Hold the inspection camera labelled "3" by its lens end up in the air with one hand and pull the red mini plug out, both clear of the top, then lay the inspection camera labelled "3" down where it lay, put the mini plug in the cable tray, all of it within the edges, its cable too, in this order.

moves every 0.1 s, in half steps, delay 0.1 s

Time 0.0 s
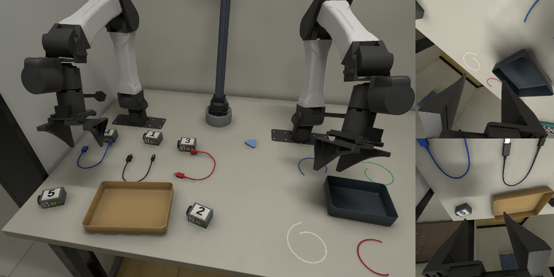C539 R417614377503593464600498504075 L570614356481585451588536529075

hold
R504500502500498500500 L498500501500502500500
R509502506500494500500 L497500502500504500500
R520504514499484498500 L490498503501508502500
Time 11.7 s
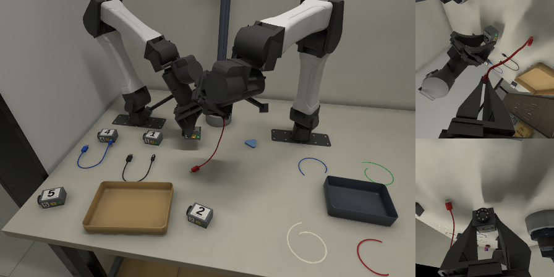C539 R481630410544589487496517599040 L495591390432557546486551415007

R484548505528516488500 L474434473463486513500
R492546502518512491500 L469434468463482513500
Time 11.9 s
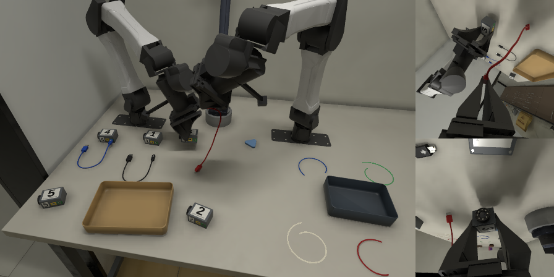C539 R479634411547588494503506600040 L493585388428560536487539409007

R498538501 L462434460465480512500
R503526498 L449438447468474513500
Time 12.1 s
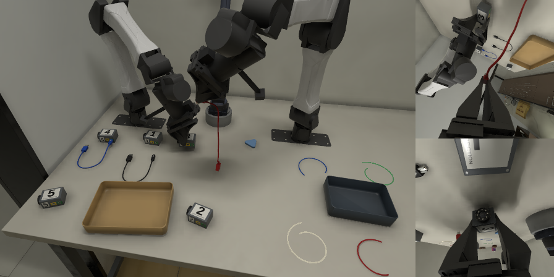C539 R477638411548587498507498600040 L490580386424560525491528405007

R505514497501500497525 L438444437472472512500
R506506499 L429454426476468510500
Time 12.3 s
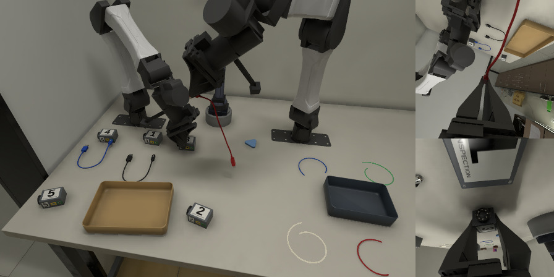C539 R477641411549587498508498600040 L486574381421559513497518402007

L423466420480466510500
L421478417483464510500
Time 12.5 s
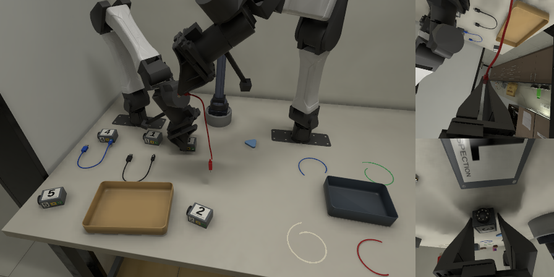C539 R478642411550587498508497600062 L479569374418557500506509401007

L421488417486462511500
L423492420488462512500
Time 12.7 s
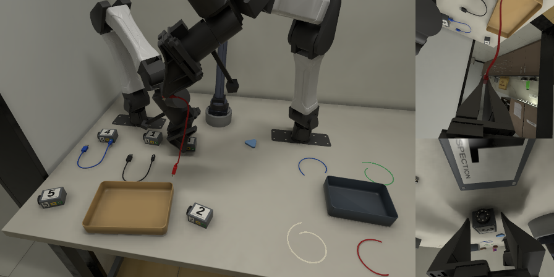C539 R478642411550587498508497600065 L472567367417554487518504402007

L427494423489462513500
L435494432491466512500
